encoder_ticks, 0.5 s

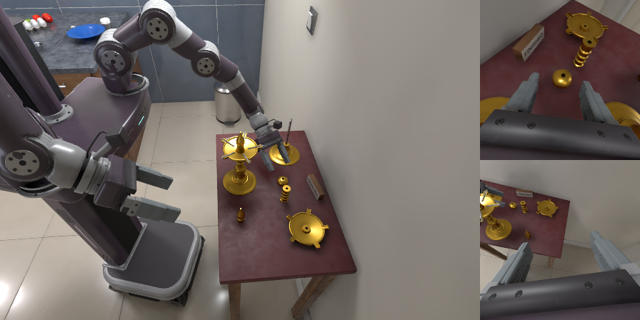R joints 30 -17 29 144 109 38 9, 367 -216 380, 74 24 -63, 51 -81 28, 94. L joints 19 60 61 28 89 48 39, 584 194 70, 55 -59 -59, -73 -68 0, 66. Torso joints 809. Base. Camera 554 -465 795, -12 66 -74, 98 19 1
2391,1849,2377,3685,3294,2480,2154,94,2264,2736,2744,2364,3056,2590,2490,66,809,0,0,2048

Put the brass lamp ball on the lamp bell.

2392,1849,2377,3685,3293,2480,2155,94,2251,2757,2720,2355,3049,2597,2502,66,809,0,0,2048
